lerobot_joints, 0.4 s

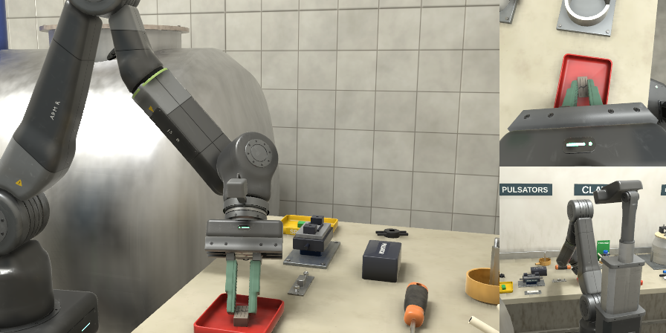R joints -4 34 105 -46 50 -59, 509 -138 26, 6 -55 -83, -99 -11 0, 19. Torso joints 318. Camera 661 -903 367, -18 97 -18, 98 18 0
{"j1.pos": -4.1, "j2.pos": 33.7, "j3.pos": 104.9, "j4.pos": -46.4, "j5.pos": 50.3, "j6.pos": -59.1, "grip.pos": 17, "t1.pos": 318.2}

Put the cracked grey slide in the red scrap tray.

{"j1.pos": -4.1, "j2.pos": 33.6, "j3.pos": 105.0, "j4.pos": -46.5, "j5.pos": 50.4, "j6.pos": -59.1, "grip.pos": 36, "t1.pos": 318.0}
